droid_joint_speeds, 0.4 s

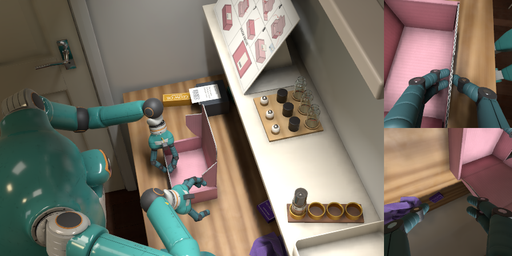R joints 79 67 -87 141 24 -73 39, 431 -143 169, 70 16 -70, 20 89 40, 72, tips 0 -45 145, 12 44 147, -12 44 147. L joints 30 26 -19 104 61 -96 34, 396 96 41, -5 -50 -87, -99 13 -1, 2, tips 0 14 144, 12 -4 146, -12 -6 144. Torso joints 480. Base. Camera 140 -930 1595, 21 58 -79, 91 -40 -6

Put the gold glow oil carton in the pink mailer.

[0.40, 0.28, -0.28, -0.34, 0.91, 0.13, -1.04, 0.43, 0.000, 0.000, 0.000, 0.000, 0.000, 0.000, 0.000, 0.000, 0.000, 0.03, 0.06, 0.08, 0.07, 0.09, -0.10, 0.05, 0.87, 0.000, 0.008, 0.005, 0.000, -0.027, 0.000, 0.000, -0.024, 0.004, 0.001, 0.000, 0.000, 0.000]
